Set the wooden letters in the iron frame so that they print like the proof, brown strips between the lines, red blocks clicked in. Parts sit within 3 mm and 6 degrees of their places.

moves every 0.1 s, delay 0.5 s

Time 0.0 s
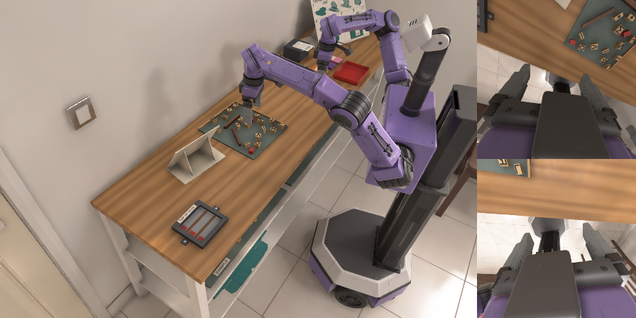C545 R583698569500600500535500594094e653660613 L510693501500600500535500594094e578652454

hold
R500498500 L500498500
R500494500e500494500 L500494500e500494500
R500488500e500488500 L500488500e500488500
R500481500e500481501 L500481500e500480500
R501475500e500476500 L500475500e500476500
R501469500e501471498 L500469500e500474501
R500467500e501470498 L500467500e500473502
R500469500e500471498 L500469500e500473501
R500472500e500472499 L501472500e500473500
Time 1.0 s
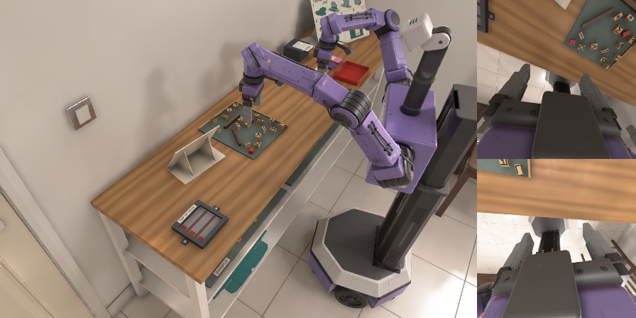C545 R583696569500600500535500594094e653658613 L510691501500600500535500594094e578651454

R500473500e500473500 L500473500e500473500
R500473500e500473500 L500473500e500473500
R500474499e500473500 L500473500e500473500
R500473499e500473500 L501473500e500473500
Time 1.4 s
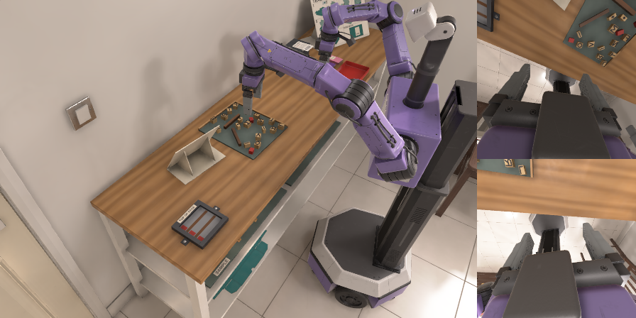C545 R583687569500600500535500594094e653649613 L510682501500600500535500594094e578642454

R500473500e500473500 L500473500e500473500
R500472500e500473500 L500473500e500473500
R500473500e500473500 L500473500e500473500
R500474500e500474500 L500474500e500473500
